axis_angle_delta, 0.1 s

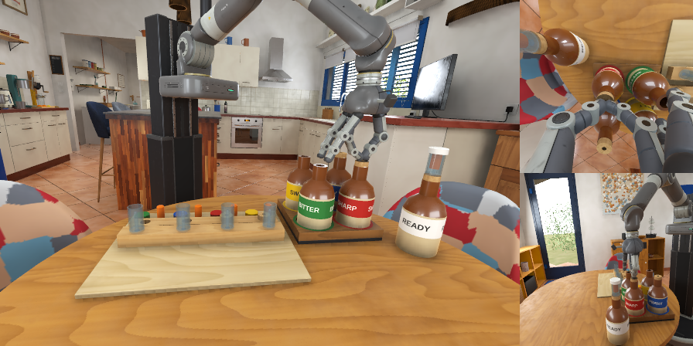R 754 -2 236, 5 5 -100, -70 -71 -7, 0, tips 0 -11 175, 30 107 171, 0 6 176, -30 103 173. Camera 936 -707 348, -58 77 -26, 79 61 5

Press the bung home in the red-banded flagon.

position: -1.4 -1.1 1.7; rotation: -0.48 0.88 -0.07 0.6; gripper: 3.8; thumb: 0.0 -2.8 0.1; index: 0.0 1.2 -0.8; middle: 0.0 3.1 0.1; ring: 0.0 2.0 -1.4
